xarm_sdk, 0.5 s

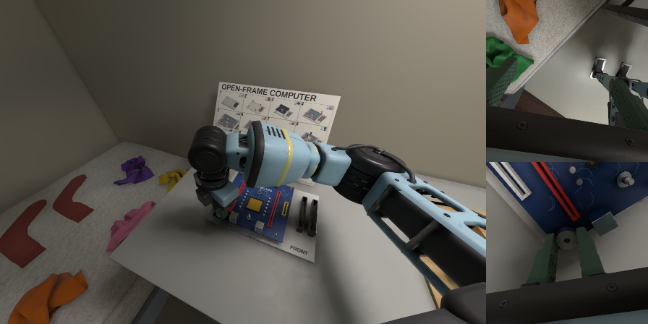R 478 5 47, 0 0 -100, -81 -59 0, 24. L 358 460 102, -1 0 -100, 0 -100 0, 110. Base. Camera 221 -14 441, 74 -13 -66, -17 -99 0
right.set_servo_cartesian([477.6, 5.3, 47.1, 179.8, -0.1, -53.8])
right.set_gripper_position(182)
left.set_servo_cartesian([358.0, 460.2, 101.9, 179.8, 0.5, 0.0])
left.set_gripper_position(850)
base.move(0.0, 0.0, 0.0)

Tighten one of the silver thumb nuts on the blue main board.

right.set_servo_cartesian([476.6, 5.4, 47.1, 179.8, -0.2, -75.0])
right.set_gripper_position(298)
left.set_servo_cartesian([357.9, 460.2, 102.4, 179.8, 0.4, 0.0])
base.move(0.1, 0.1, 0.0)
